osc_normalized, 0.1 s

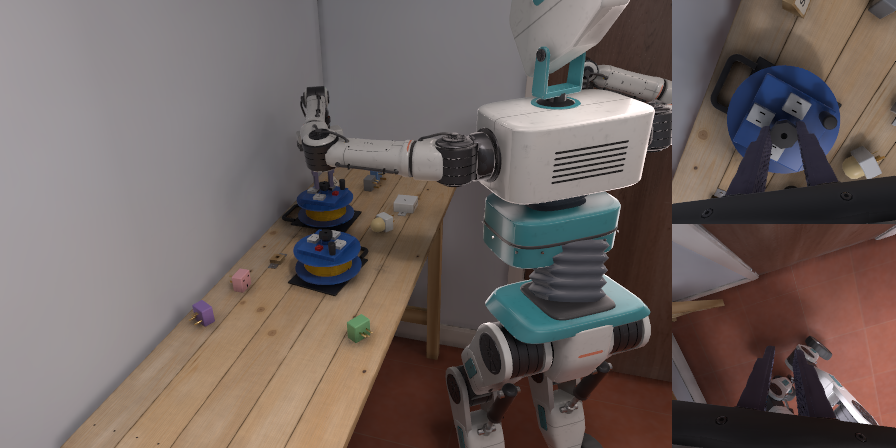R 329 -259 160, 0 0 -100, -87 -50 0, 25. L 537 426 123, 0 0 -100, 0 -100 0, 32. Base. Camera -960 733 794, 86 -19 -47, -25 -97 -7

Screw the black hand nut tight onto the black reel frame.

[0.000, 0.000, 0.000, 0.000, 0.000, 0.000, 0.61, -0.005, -0.001, 0.000, 0.000, 0.000, -0.004, 0.29, 0.000, 0.000, 0.000]
